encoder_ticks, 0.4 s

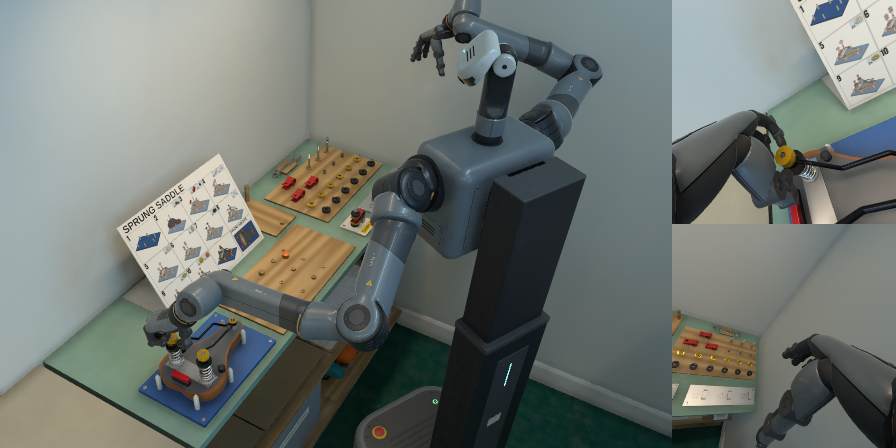R joints 61 87 -32 123 80 -85 53, 550 -253 501, 0 0 -100, 100 0 0, 96, tips 17 -13 122, 29 106 123, 6 107 125, -18 107 121. L joints -44 43 37 102 51 -50 15, 247 707 133, 0 -2 -100, -76 -64 1, 19, tips 17 -22 107, 26 -71 109, 6 -44 75, -13 -40 66. Torso joints 759. Base. Camera -788 953 1287, 65 -44 -62, -54 -84 3
2737,3034,1686,3451,2957,1085,2646,96,17,-13,122,29,106,123,6,107,125,-18,107,121,1550,2542,2469,3214,2623,1478,2221,19,17,-22,107,26,-71,109,6,-44,75,-13,-40,66,759,0,0,2048

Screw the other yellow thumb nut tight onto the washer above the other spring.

2736,3037,1688,3455,2959,1085,2648,96,17,-13,122,29,106,124,6,107,125,-18,107,121,1622,2468,2439,3248,2337,1350,2559,9,18,-30,106,26,-62,106,6,-44,72,-13,-40,64,759,0,0,2048
